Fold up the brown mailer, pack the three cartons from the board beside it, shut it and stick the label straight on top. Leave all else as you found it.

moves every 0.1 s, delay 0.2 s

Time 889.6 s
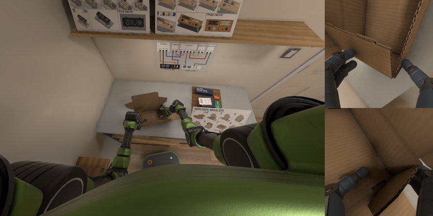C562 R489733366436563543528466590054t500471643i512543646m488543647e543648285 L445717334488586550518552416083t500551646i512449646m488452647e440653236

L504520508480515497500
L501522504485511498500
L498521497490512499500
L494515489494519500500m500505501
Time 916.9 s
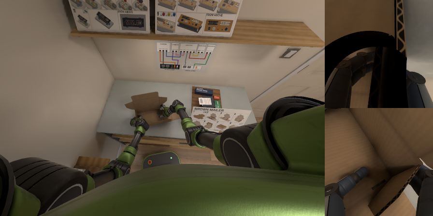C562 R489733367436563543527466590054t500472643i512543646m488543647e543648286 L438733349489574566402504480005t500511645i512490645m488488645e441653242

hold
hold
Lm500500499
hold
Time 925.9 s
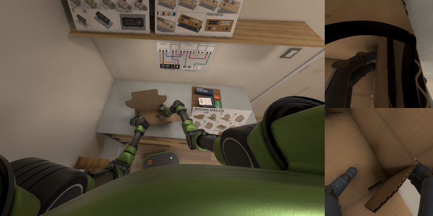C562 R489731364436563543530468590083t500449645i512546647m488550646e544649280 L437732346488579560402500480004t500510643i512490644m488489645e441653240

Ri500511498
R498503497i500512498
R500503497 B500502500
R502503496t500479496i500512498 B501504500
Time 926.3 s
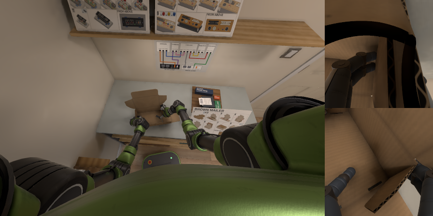C562 R489731364435563543530469590084t500447645i512547647m488550646e544649280 L438732346488579560402500480004t500510643i512489644m488489645e441653240

R504503496i500513498 B502506500
R506504496 B502507500
R509504496t500488498i500507499m500499500 B502509500
R512504496t500502500i500498499m500496500 Li500509496m500515493 B502510500
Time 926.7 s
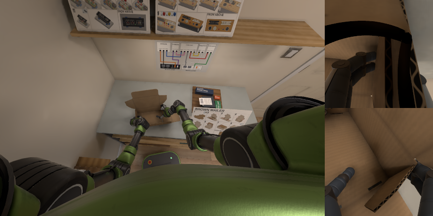C562 R490730364435563543530469590088t500445646i512549647m488550646e544650280 L438732346488579560402500481004t500509642i512488645m488488645e441653240

R515504496t500511501i500492500m500492501 B503512500
R518504497t500518500i500488500m500488500 Lt500486492i500512495m500518492 B503513500
R519504498t500513500m500491500 B503514500
R519502497t500508499i500489499m500492499 B503515500
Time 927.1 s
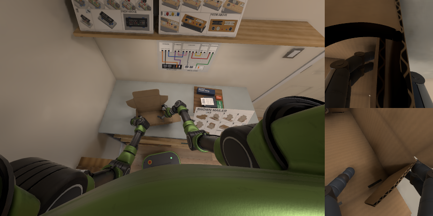C562 R494731363436563544529467590078t500451646i512547647m488545647e545650279 L438732347489579561402500481004t500507642i512486645m488486645e441653241

R520501497t500505499i500490499m500493499 B504515500
R520500497t500495500i500503500m500503500 B504516500
R521500499t500484500i500515500m500514500 B504516500
R521500498t500481500 B504516500
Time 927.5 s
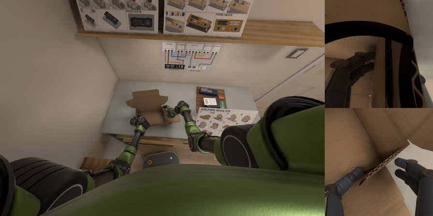C562 R501731362437564544527465590054t500463645i512534646m488535646e547650277 L438732347488579561402500481004t500508642i512487645m488487645e441653240

R521501498t500483499i500510500m500510500 B504515500
R522503496t500488499 B503515500
R523504496t500491499 Lt500488494i500515495m500519494 B503514500
R519505497 B503513500
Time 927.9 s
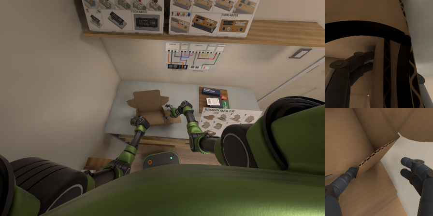C562 R506730363436563545528465589082t500449645i512549646m488549646e549651276 L439732347489579561402501481004t500505641i512485645m488484646e442653241

R517505497 Lm500519493 B503512500
R515505498t500496500 B502510500
R514505497t500497500 B502509500
R512505497t500498500 B502507501
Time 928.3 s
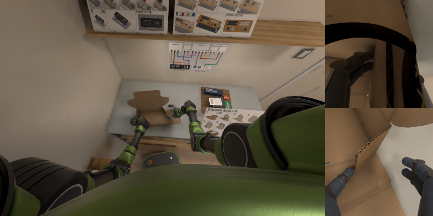C562 R513730362436563544529467590088t500445645i512550647m488550646e550651277 L439732347489579561402501481004t500505641i512485645m488483646e441653241

R510505498t500499500 B502506500
R507505498
Rt500500501 B500502500
Rt500500501
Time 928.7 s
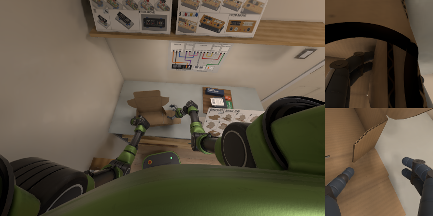C562 R516730362436563544529467590088t500445645i512550647m488550646e551651277 L439732347489579561402501481004t500506642i512485645m488484646e442653241

Rt500501501
hold
hold
R502488497500500500500t500501500 L499500500500500500500
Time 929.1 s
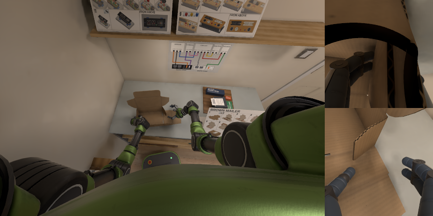C562 R517730362436563543529467590086t500447646i512550647m488550646e551651277 L439732347489579561402501481004t500505642i512485646m488484646e442653241

R504477495501499499500t500503500i500496500m500496500
R501468493505493496500t500503499
R498468491509486490500t500504499i500495500m500494500 Lt500486492i500512495m500516494
R492474491513480486500t500504500i500495500m500495500 L499500500
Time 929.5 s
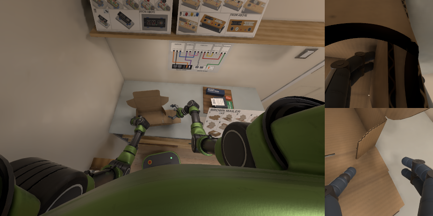C562 R518726360436564543528467590083t500449646i512548647m488549646e551651274 L439732347489579561402501481004t500507642i512487645m488486646e442653240

R488479492515477484500t500505500i500495500m500495500 L497499502
R486484493515476483500t500506500i500495500m500495500 L496499504500500501500
R485485494515475483500t500509500i500495500m500495500 L496499505
R485486494515475482500t500505500i500495500m500495500
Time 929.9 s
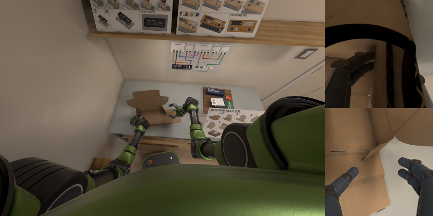C562 R515717358438569538498450587070t500455645i512542647m488542646e549652268 L438732348489579561402501481004t500507642i512487645m488486646e442653241

R485486493516475482500t500505500i500495500m500495500
R485486492516475482500t500505500i500495500m500495500
R485486493516475483500t500505500i500495500m500495500 L500499499
R485486493516475483500i500497500m500498500
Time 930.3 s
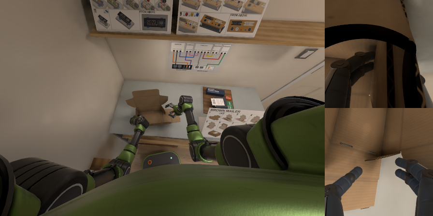C562 R510713355442575533463440571057t500462645i512536647m488536646e548653264 L438732348489579561402500482004t500507642i512487645m488486646e442653241

R485486493516475483500t500510498i500492499m500492499
R482486493515474483500t500503500i500497500m500498500
R477487494514474483500t500508499i500493499m500493499
R465489495511474484500t500500501i500499500m500499500
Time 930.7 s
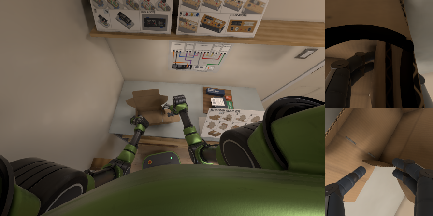C562 R506709354448579531437439549045t500469645i512531646m488531646e547653262 L438732349489579561402500482004t500507642i512487645m488486646e442653241

R452491497507474486500t500507499i500494499m500494499
R441493499501476489500t500502501i500498501m500498501
R435496501496479492500t500503499i500498500m500498500
R432498502493482494500t500510498i500492499m500492499
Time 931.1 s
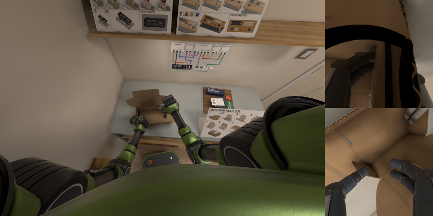C562 R494706353454585526416449520036t500474645i512527646m488527646e545653264 L438732349489578561402500482004t500507642i512487645m488486646e442653242

R432499502492483495500t500504500i500496500m500496500
R433500502492484495500i500496501m500497501
R435501501493485495500i500501501m500501501 L500499499
R441505500494488496500t500505499i500496499m500496499
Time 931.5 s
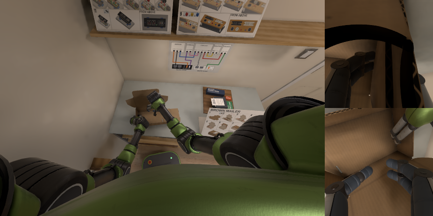C562 R469706353457590507410457503026t500479644i512522646m488522646e529647280 L438732349489579561402500482004t500507642i512487645m488486646e442653241

R447509499496490496500t500500501i500499500m500498500
R452513498498492496500t500503499i500496499m500497499
R458514498500493496500t500498501i500500501m500500501 Lt500485491i500511495m500515494
R471510498
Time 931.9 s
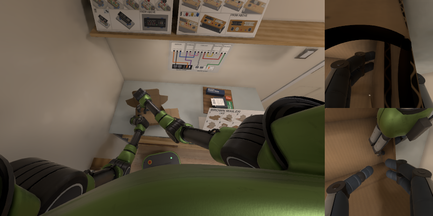C562 R451709353462592497408462493022t500481645i512520646m488520646e514638291 L438732349489579561402500482004t500507642i512487645m488486646e442653241

hold
hold
hold
hold
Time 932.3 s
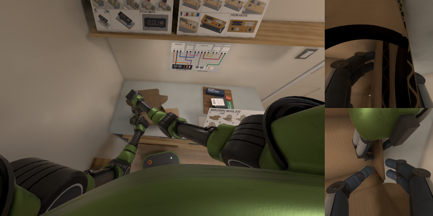C562 R443712353464593496407464490024t500480645i512520647m488521647e508633295 L438732348489579561402500482004t500507642i512487645m488486646e443653241

hold
hold
R501499498
L501499499
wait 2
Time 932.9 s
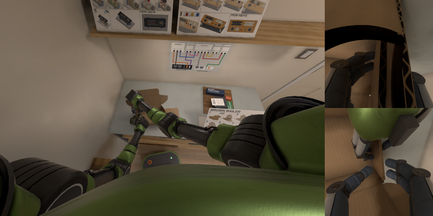C562 R443712353464593496407464490024t500480645i512520647m488521647e508633295 L438732348489579561402500482004t500507642i512487645m488486646e443653241

hold
R501503500 Lt500487493i500510496m500514495
R502506500 Lt500490495i500508497m500511496
R502509501500501500500 Lt500492496i500506498m500509497
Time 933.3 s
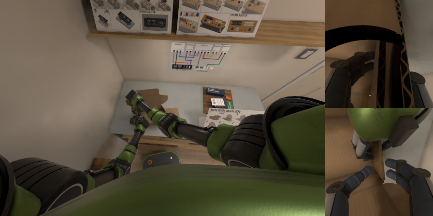C562 R443712353464593496407464490024t500480645i512520647m488521647e508633295 L438732348489578561402500482004t500507642i512487645m488486646e442653241

R502510501 Lt500494497i500505498m500508497
R501508501 Lt500494498i500504499m500507498
R501507500 Lt500495498i500503499m500506498
R500505499
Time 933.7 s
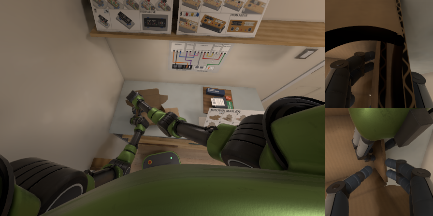C562 R444715353464593496407464490024t500480645i512520647m488520647e507632295 L438732348489579561402500482005t500508642i512486645m488486646e442653241

R501505499 Lt500494497
R501504499 Li500503499
R501505499 Lt500494498m500506499
R501506498m500499500
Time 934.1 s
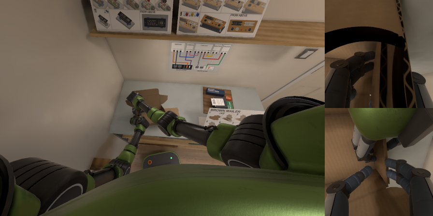C562 R443717353464593496407464490024t500480645i512520647m488521647e506631296 L438732348489579561402500482005t500508642i512486646m488486646e442653241

R501506498
R501506498i500500499
hold
hold
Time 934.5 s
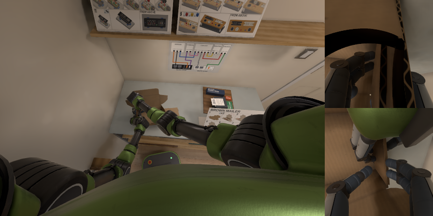C562 R443718354463593496408463490024t500480645i512521646m488521646e505631297 L438732349489578561402500482005t500508643i512486646m488486647e442653242

hold
R503501498i500499501
R503498498
R504498498i500498501m500498500
R504498499m500497500
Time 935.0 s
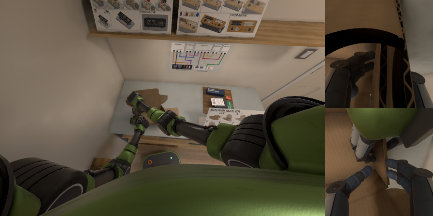C562 R443717354463593497408463490025t500480645i512521646m488521646e506631297 L438732349489578561402500482005t500508643i512486646m488486647e442653242

R504500499
R504503499
R503505498m500496499
R503507498i500496499
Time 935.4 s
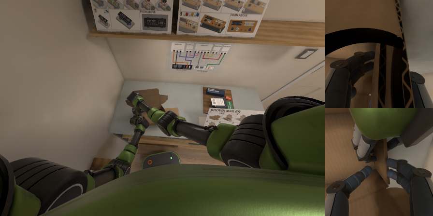C562 R444717354464593496407464490025t500480645i512522647m488522647e506631296 L438732348489578561402500482005t500508643i512486646m488485647e443653241

R503509498m500495499
R504510498
R504511498m500494499
R504512498i500495500 L500499499499500500500
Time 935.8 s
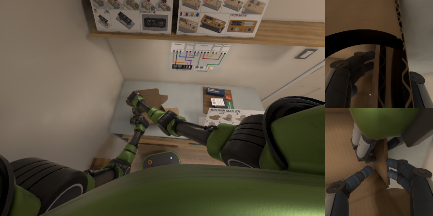C562 R443718354463593497408463490025t500480645i512522647m488522647e506631297 L438732349489578561402500482005t500508643i512486646m488485647e442653242

hold
Rm500493500
Ri500494500
Rm500492500
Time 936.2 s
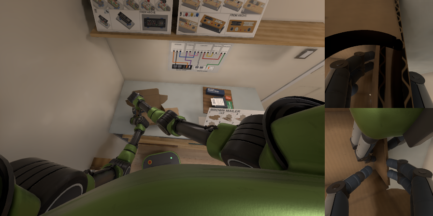C562 R443718355462592496408462490025t500480645i512522646m488522646e506631298 L438732349489579561402500482006t500508643i512486646m488485647e442653243

Lt500493497i500503500m500508497
hold
Ri500493500m500492500
Rm500491500
R505508498
R504504497
R504499498
R503494499i500493499
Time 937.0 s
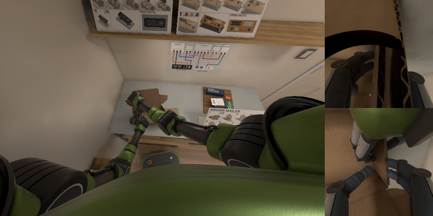C562 R443718355462592496408462490024t500480645i512521647m488521647e506631298 L438732349489579560402500482005t500508643i512485647m488485647e442653243

R503493502
R502495504500499498500m500492498
R502498505
R502503503i500498499m500496498
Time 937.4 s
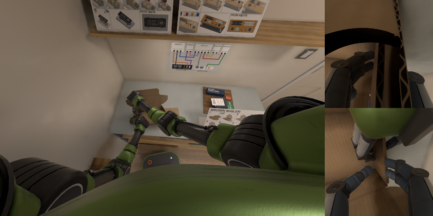C562 R444716354464593496407464490020t500480645i512516647m488517647e506631297 L438732348489579560402500482005t500507643i512485647m488485647e443653241

R502506501i500499499
R503510500i500500499m500498499
R505512499i500500499m500498499
R506514498500500499500i500501500m500498500
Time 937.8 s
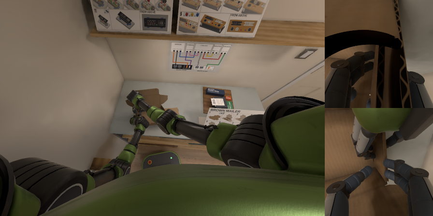C562 R443716356464593496407464489020t500480645i512516646m488517646e505630298 L438732349489579560402500482005t500507643i512485647m488485647e442653242

R507516497m500498500
R507518496i500499501 Li500505498
R508517495
R508519494m500494500
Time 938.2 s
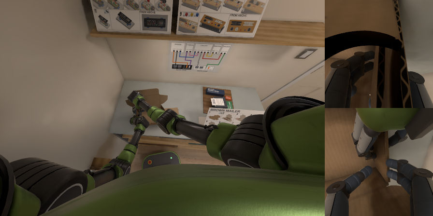C562 R443718356463593496408462488025t500479645i512521646m488522646e505630299 L438732349489579560402500482005t500507643i512485647m488485647e442653242

R508520494i500495501m500493500
Ri500494501m500491500
Ri500493501m500490500
Ri500492501m500489500
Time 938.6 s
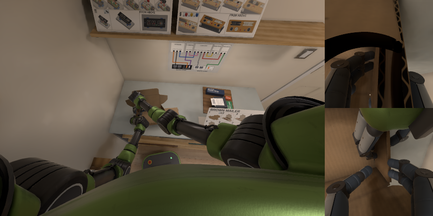C562 R444718357461592496409461488028t500479645i512524646m488524646e506631299 L438732349489579560402500482005t500508643i512485647m488485647e442653243

Ri500491501m500488500
Ri500490501m500487500
Ri500489501
Ri500488500m500486499
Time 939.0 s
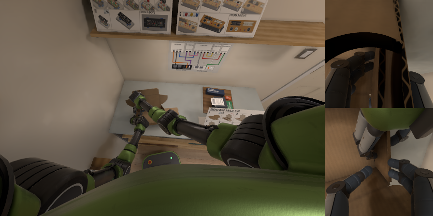C562 R444718357460592496409460488027t500479645i512524646m488524647e506631299 L438732350489579560402500482005t500508643i512485647m488485647e442653243

Ri500488500m500486498
R506519494i500488500m500485498 Lt500490495i500506498m500510496
R505516495i500488500 Lt500484491i500511496m500516494
R503512496i500487499 Lt500486492m500514495
R501508497m500485497 L501499500t500496498i500503499m500505499
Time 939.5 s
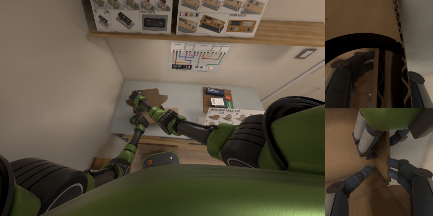C562 R444718357460592496409460488026t500479645i512523647m488523647e506631299 L438732350489579560402500482005t500508643i512485647m488485647e442653243

R501505498 L502499500t500502500i500499500m500499500
R501504498m500487497 Lt500503501i500497500m500498500
R502504499 L503499500t500503500i500497500m500497500
Rm500490497
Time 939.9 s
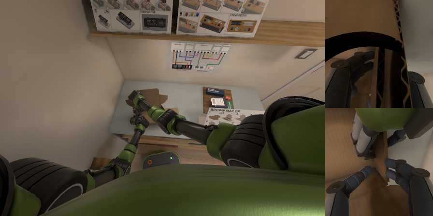C562 R443717356462592496408461488022t500479645i512519647m488519647e506630299 L438732349489579560402500482006t500508643i512485647m488485647e442653243

Ri500494499
R506507498i500496499m500493497
R507510497
R508513497i500497499m500494497
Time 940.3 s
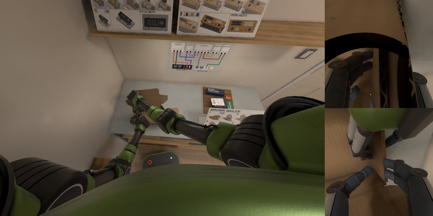C562 R443717356463593496408463488019t500479645i512516647m488516647e505629299 L439732349489579560402500482013t500511643i512482647m488481648e443653242

R509514496i500497499m500494498
R509514496i500497500m500494498
R508514496i500497500m500494498 Li500501499
hold
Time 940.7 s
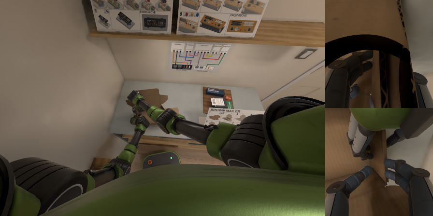C562 R443717356463593496408463488022t500479645i512518646m488518646e505629300 L439732349489579560402500482013t500511643i512481647m488481648e443653243

Lt500499500
hold
Rm500491499 Li500501500
Ri500494501
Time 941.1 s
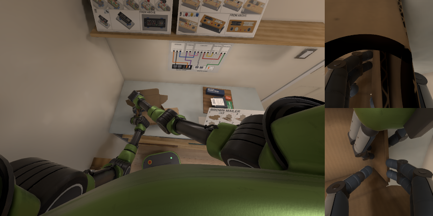C562 R444718357462592496408462488024t500479645i512521646m488521646e505630300 L439732349489579560402500482013t500511643i512482646m488481648e442653243

Li500502500
hold
hold
Rm500490499 L500501501m500501500
Lt500499500
Ri500493501
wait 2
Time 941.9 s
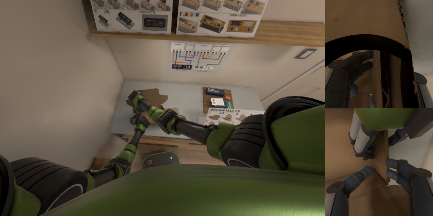C562 R444717357462592496408462488024t500479645i512521646m488521647e506630300 L439732349489579560402500482012t500511643i512482647m488482648e442653243

Rm500490498 Lt500502501i500502499m500504498
L499501500t500498500i500505499m500507498
Lt500491497i500510497m500512496
L498500500t500484492i500515494m500517493
L498500500t500484491i500514494m500516493
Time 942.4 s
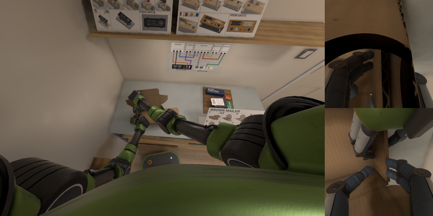C562 R443717357462592496408462488024t500479645i512520647m488521647e506630300 L438732349489579560402500482009t500511644i512485646m488485646e442653243

Lt500483491i500515494m500518492
Lt500484492
Ri500493500m500489498
hold
hold
